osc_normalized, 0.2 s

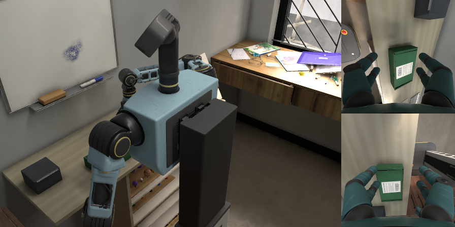R 401 -159 1022, -5 0 -100, -100 1 5, 85, tips 19 -50 132, 19 51 131, -19 50 131, -19 -50 131. L 346 82 987, 50 -1 -86, 86 -2 50, 84, tips 19 50 131, 19 -50 131, -19 -50 131, -19 50 131. Base. Camera -511 680 1865, 53 -65 -55, -78 -63 0

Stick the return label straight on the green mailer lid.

done
